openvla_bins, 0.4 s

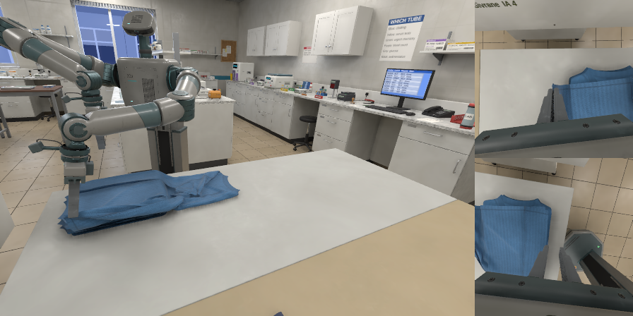R -573 -56 974, -3 92 39, -42 -36 83, 28. L -490 162 687, -19 95 23, -56 -30 77, 3. Base. Camera 555, 4 -92 -38

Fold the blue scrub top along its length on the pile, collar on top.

128 128 128 128 128 128 55 113 103 139 114 138 122 9 128 128 128
